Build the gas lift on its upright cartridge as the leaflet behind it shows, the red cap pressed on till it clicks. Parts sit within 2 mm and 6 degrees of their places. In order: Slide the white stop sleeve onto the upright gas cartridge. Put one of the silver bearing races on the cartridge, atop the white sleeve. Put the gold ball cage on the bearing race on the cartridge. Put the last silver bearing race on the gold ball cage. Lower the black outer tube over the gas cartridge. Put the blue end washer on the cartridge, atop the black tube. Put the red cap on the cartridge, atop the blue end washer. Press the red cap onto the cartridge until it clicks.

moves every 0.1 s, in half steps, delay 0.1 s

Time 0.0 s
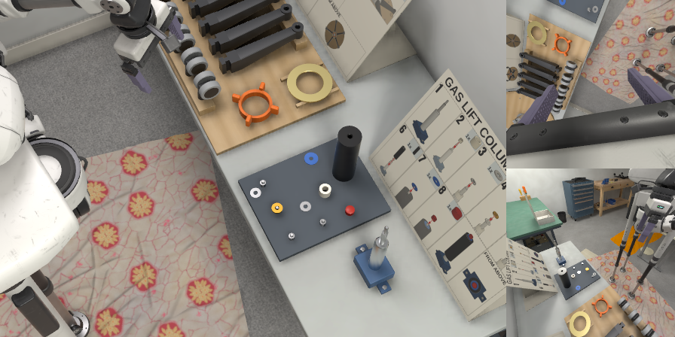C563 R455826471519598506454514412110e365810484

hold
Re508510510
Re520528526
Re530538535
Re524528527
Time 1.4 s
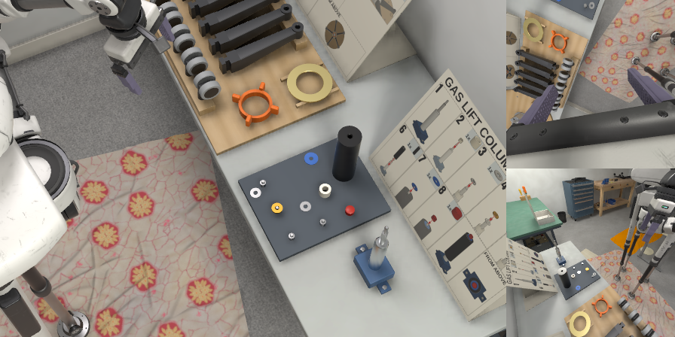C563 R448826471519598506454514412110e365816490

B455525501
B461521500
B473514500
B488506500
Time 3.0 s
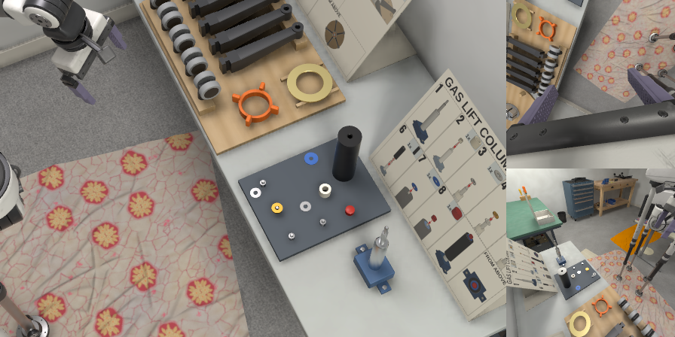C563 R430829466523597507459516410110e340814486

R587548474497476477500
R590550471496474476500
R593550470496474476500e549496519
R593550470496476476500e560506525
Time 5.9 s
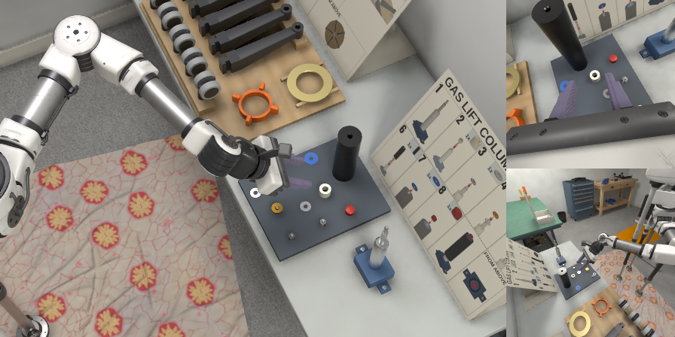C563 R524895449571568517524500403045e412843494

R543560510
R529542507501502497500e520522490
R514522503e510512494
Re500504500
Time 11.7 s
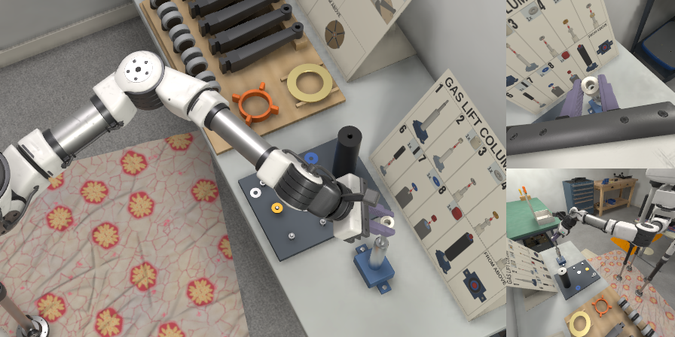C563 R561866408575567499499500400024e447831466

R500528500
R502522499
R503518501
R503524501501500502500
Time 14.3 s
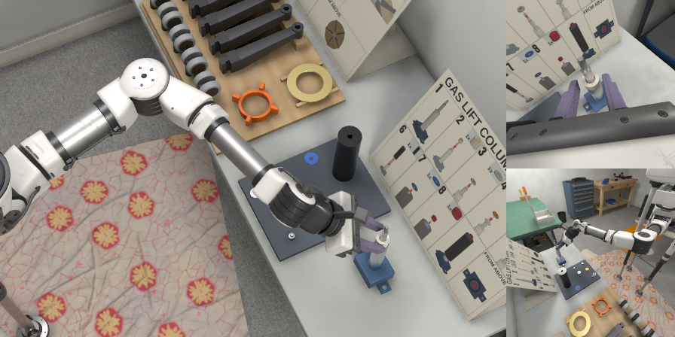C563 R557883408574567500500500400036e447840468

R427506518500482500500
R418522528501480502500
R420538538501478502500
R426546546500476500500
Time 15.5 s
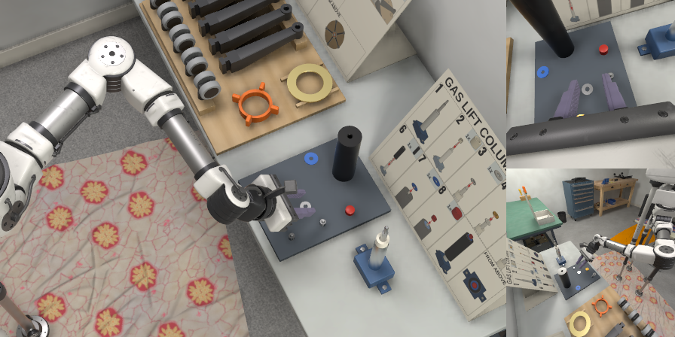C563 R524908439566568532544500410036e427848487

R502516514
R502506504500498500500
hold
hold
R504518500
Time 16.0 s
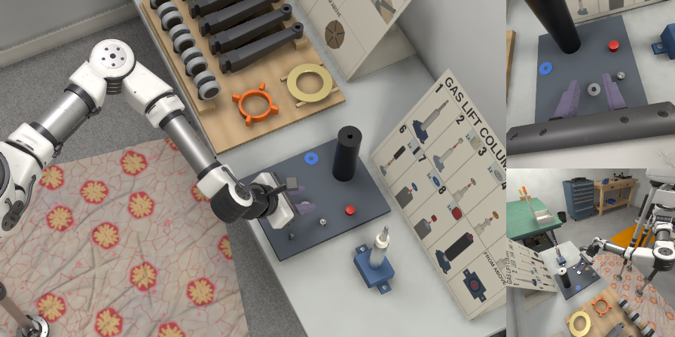C563 R524911442565568534546500411036e426850487

R508536503
R506542504
R502536504
R501520502
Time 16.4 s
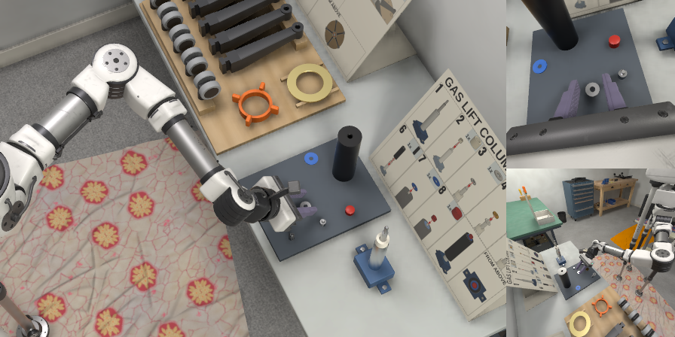C563 R525917443565568534546500411036e427854486

hold
hold
R500504500500500500464
hold
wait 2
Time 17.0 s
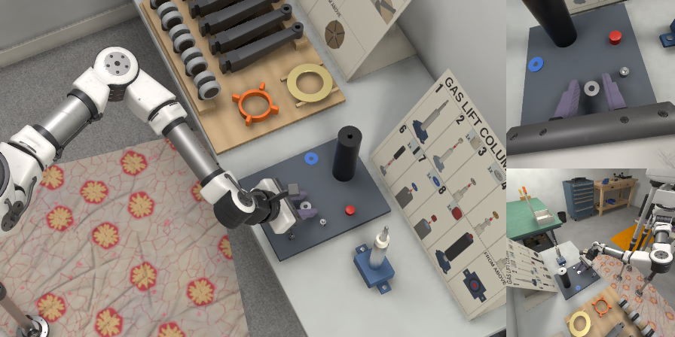C563 R526919443566567534546500411036e427856486

hold
hold
hold
hold
R498488501e499486503
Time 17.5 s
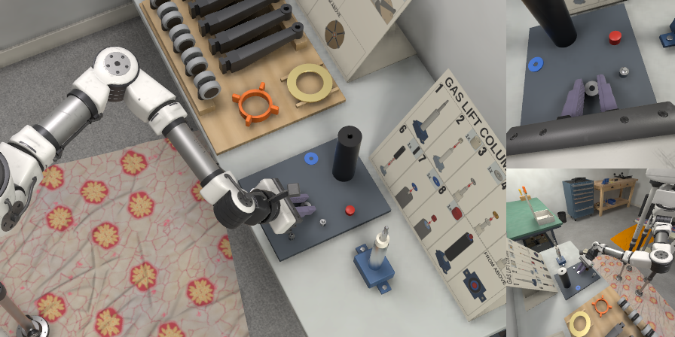C563 R526919443566567534546500411022e427856486

R499470498499502503500e501472502
R508444492500506500500
R515426485500512500500
R523412477500516500500
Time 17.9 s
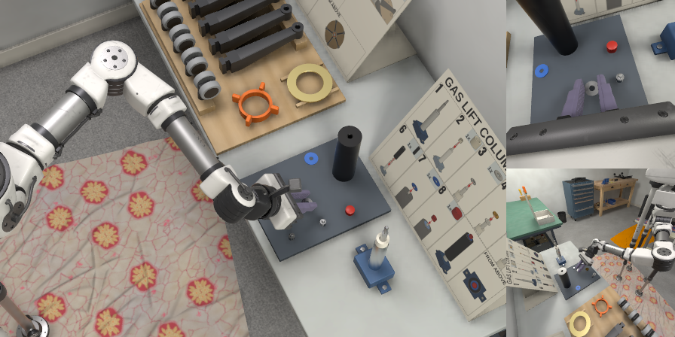C563 R526911442566568532544500410022e427851486

R529402471500518500500e506438493
R534400466500520500500
R537400463500520500500
R538404462500520500500
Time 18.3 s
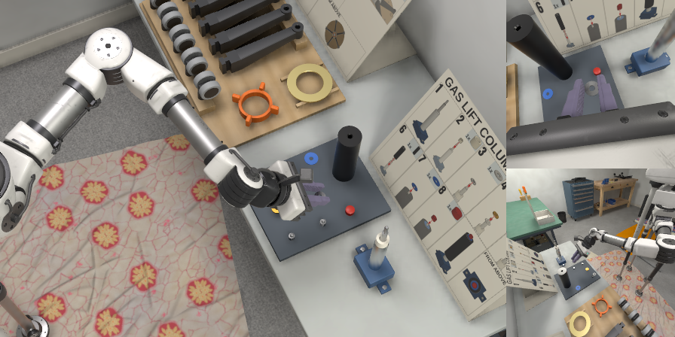C563 R533890436570568523531500405022e428839485

R541408459500520500500
R546412455500520500500
R551416451499520498500
R557426444499518498500
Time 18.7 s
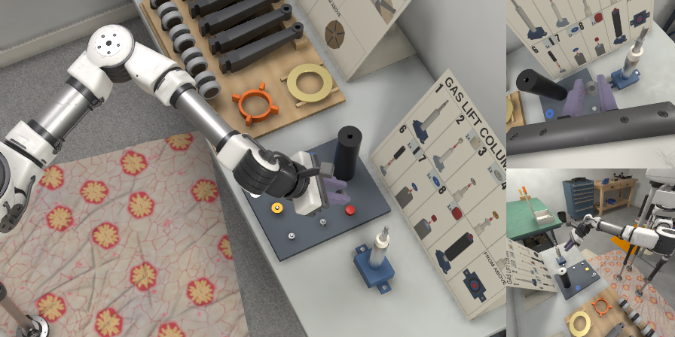C563 R542871426572568513517500401022e432830481

R561438440500518500500
R564464436500518500500
R561488440499516498500
R548510454499512498500
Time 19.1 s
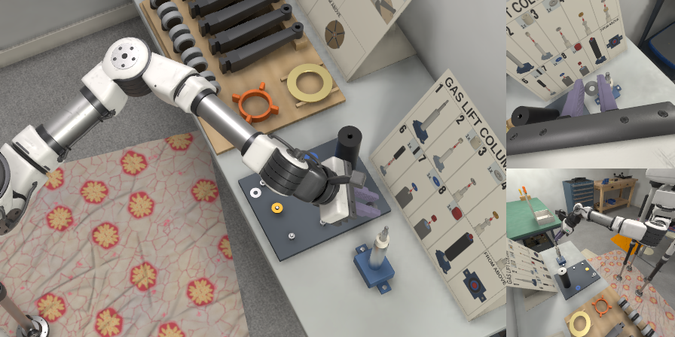C563 R555860413573568503504500400022e442827471

R531518472500508500500
R516520487
R505516496500502500500
R500512500
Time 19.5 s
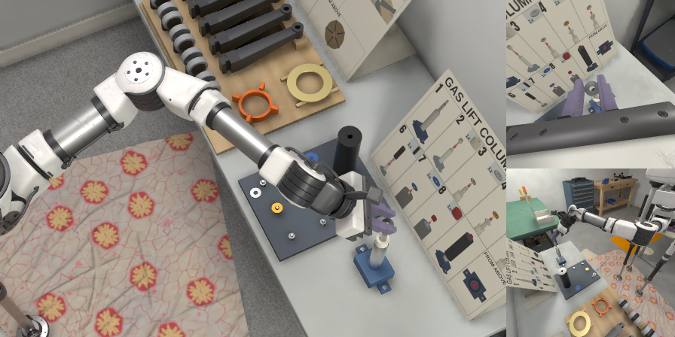C563 R561863408573568499499500400022e448830465

R500510500
hold
hold
hold
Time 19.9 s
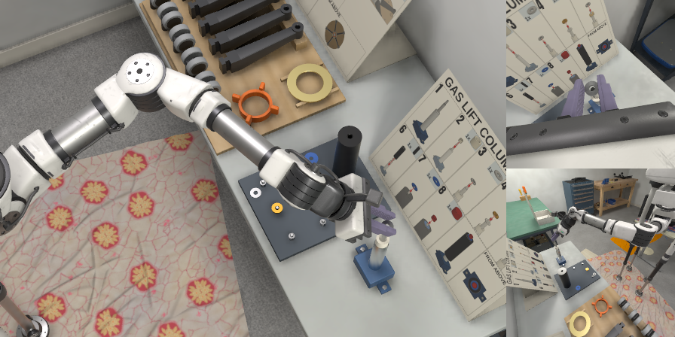C563 R561865408573568499498500400022e448831465

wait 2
R498502501
R498504501
R500508500
R501510502
R500512500
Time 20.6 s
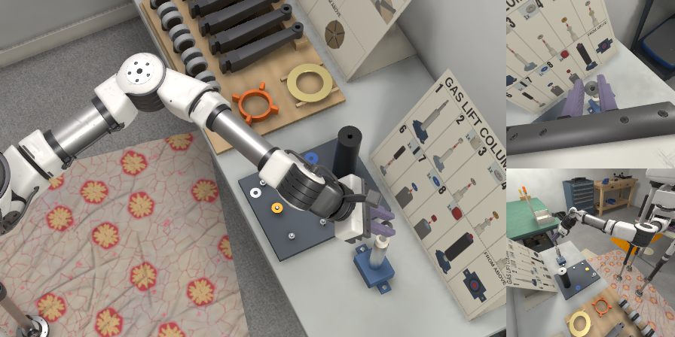C563 R561866408573568499498500400022e448831465

R500514500e500498500
R500518500
R500518500
R500518500
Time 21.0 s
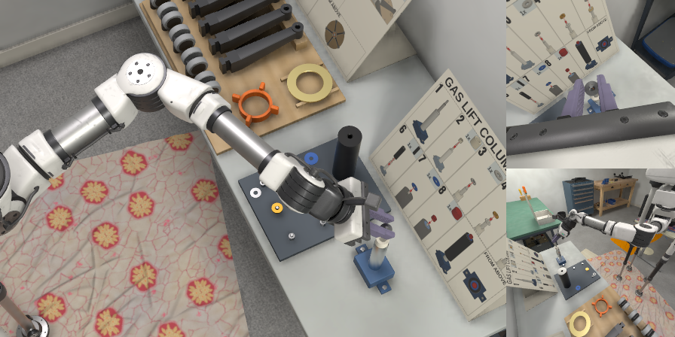C563 R561869408573568499498500400022e448831465

R500516500
R498510501
hold
hold
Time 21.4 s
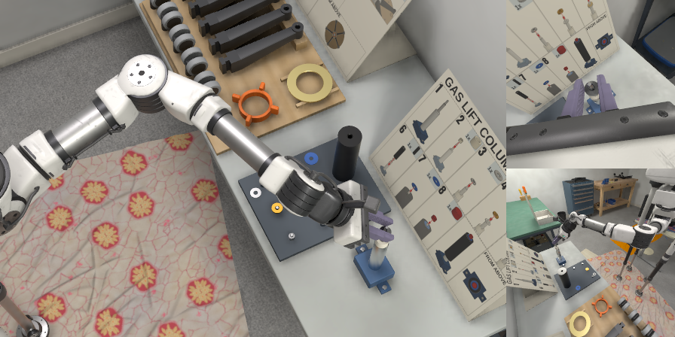C563 R561872408574568499498500400022e448833466

R500500500500500500514
hold
hold
hold
hold
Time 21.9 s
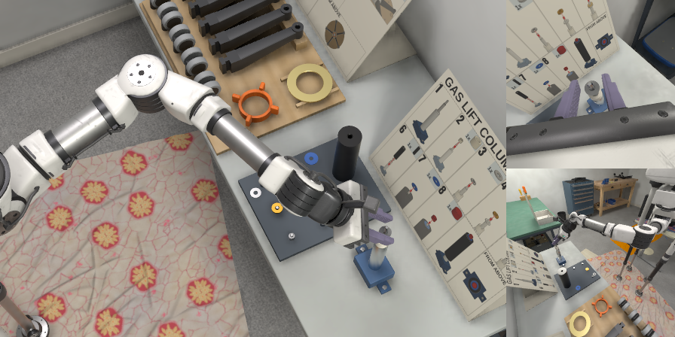C563 R561872408574568498498500400036e448833466

R500500500
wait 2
R487492501
R475488502
R464494508500498500500
R457508516500496500500
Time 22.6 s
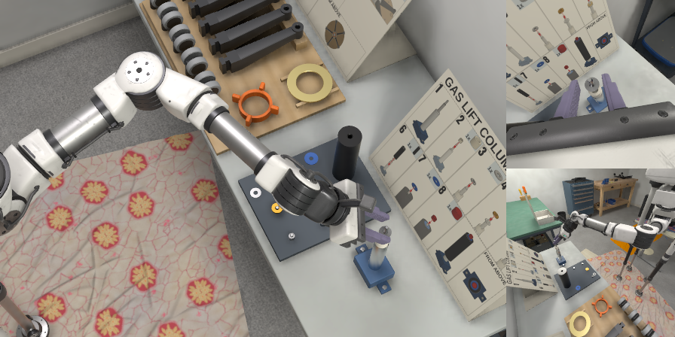C563 R558871408574568499498500400036e446832467

R443526530501496502500
R434538539501496502500
R427546544500494500500
R427552544500494500500
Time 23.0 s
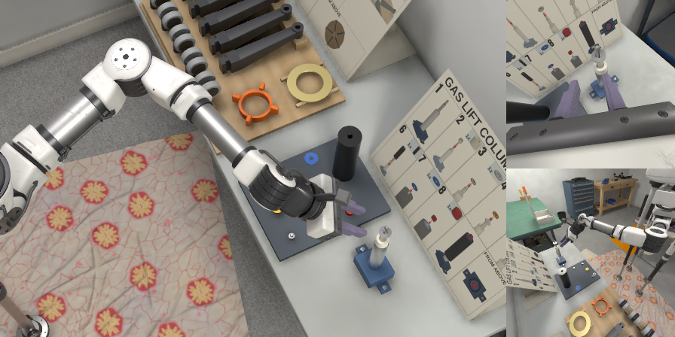C563 R547875414573568501501500400036e439833476

R428556545501494502500
R429556547501494502500e441522544
R429556547501494502500e439518541
R429560547499494503500e439526536
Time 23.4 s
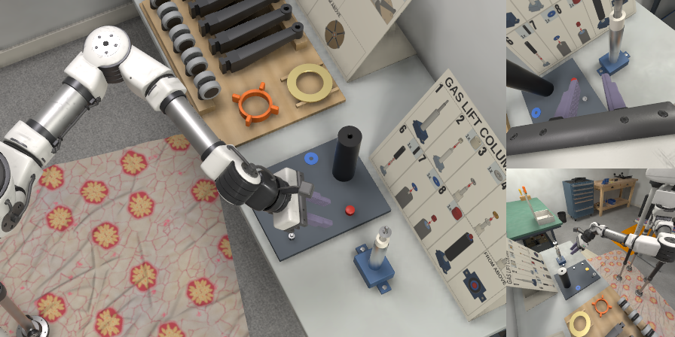C563 R531886424573568504506500400036e426838486

R431560546499492503500e439530534
R434560545500492500500e439536530
R442560542500494500500e443534524
R450556536501496502500
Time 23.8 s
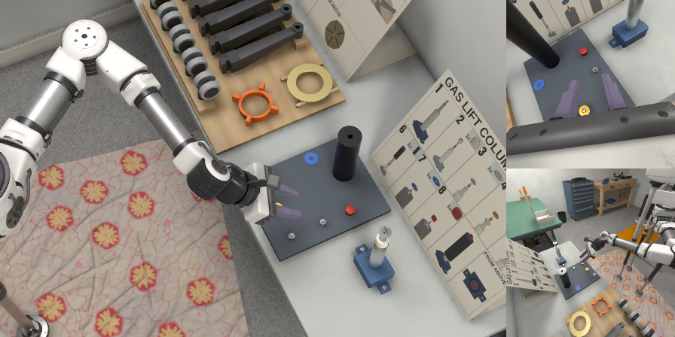C563 R516899433573568508511500401036e413844494

R466546527501496502500
R482534518
R492520508
hold
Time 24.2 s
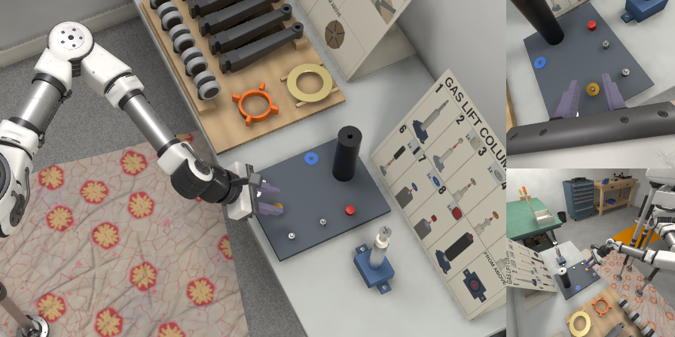C563 R509909439572569510513500401036e405850497

hold
R500500500
R500502500
R506514500
R511526500
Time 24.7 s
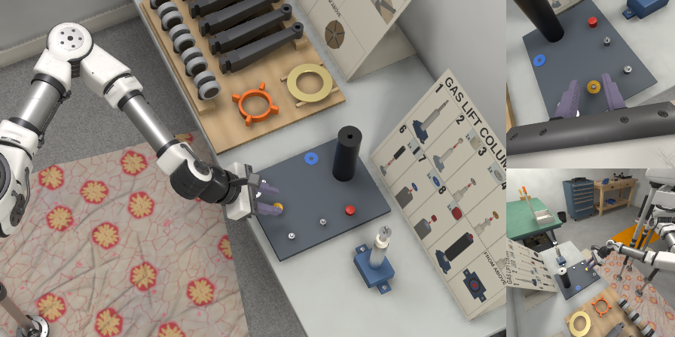C563 R508910440572569510513500401036e404851497

R509530501
R505524502e504510498
R502514499
hold
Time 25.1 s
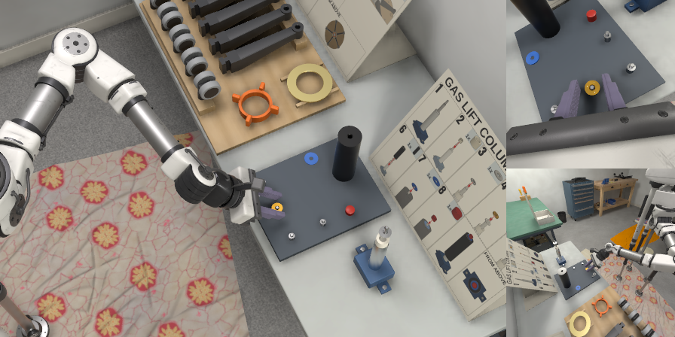C563 R510915440572569510514500401036e406855496

hold
R498500501500500500464
hold
hold
